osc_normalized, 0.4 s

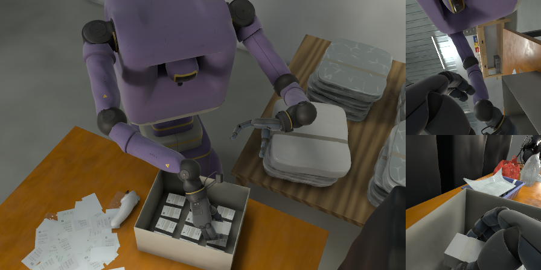R 743 -53 98, 23 50 -83, 87 -49 -6, 32, tips 17 16 105, 26 64 106, 7 64 106. L 581 96 253, 51 -72 -46, 68 67 -29, 83, tips 17 11 104, 26 -92 107, 7 -92 107. Camera 1302 -337 1244, -61 24 -75, 33 94 3

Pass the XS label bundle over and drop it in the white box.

[0.027, -0.025, -0.195, -0.037, -0.058, 0.026, 0.58, 0.000, 0.000, 0.000, 0.000, 0.000, 0.000, 0.000, 0.000, 0.000, 0.000, 0.000, 0.000, 0.000, 0.000, 0.000, -1.00, 0.000, 0.000, 0.000, 0.000, 0.000, 0.000, 0.000, 0.000, 0.000]
